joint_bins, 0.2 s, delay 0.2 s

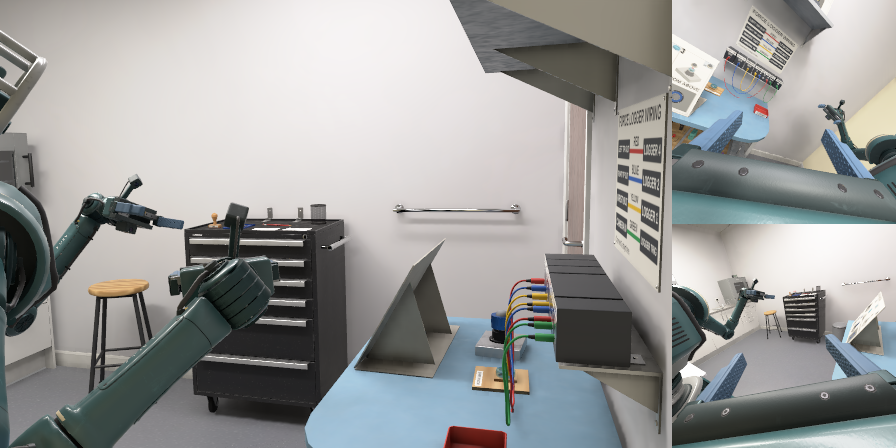R joints -9 52 31 119 -45 74 -58, 354 -266 361, 28 96 -8, 96 -27 7, 110. L joints 10 41 27 121 -67 74 -14, 406 259 392, 46 -89 -7, -81 -45 36, 110. Torso joints 432. Base. Camera 70 -1061 528, 51 85 -12, 86 -52 -3

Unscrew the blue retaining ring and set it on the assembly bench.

142 131 113 126 123 128 150 255 128 128 128 128 128 128 128 255 128 128 128 128
